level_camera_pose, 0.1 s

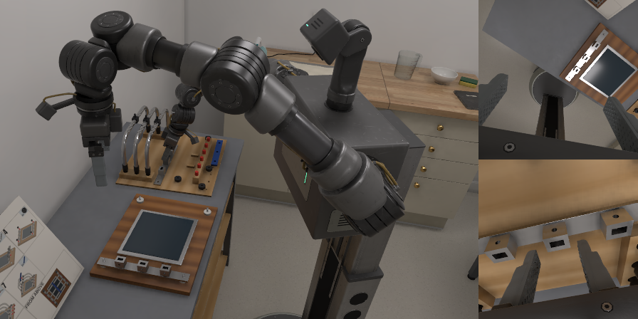R -227 995 1404, -34 94 5, -13 0 -99, 44. L -240 516 689, 0 100 0, -21 0 98, 110. Base. Camera 1054, 4 58 81, 100 -7 0
R443749601466594505487500401044 L440629422500600500479500598110 B500500500

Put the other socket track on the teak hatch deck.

R443752601466594505487500401044
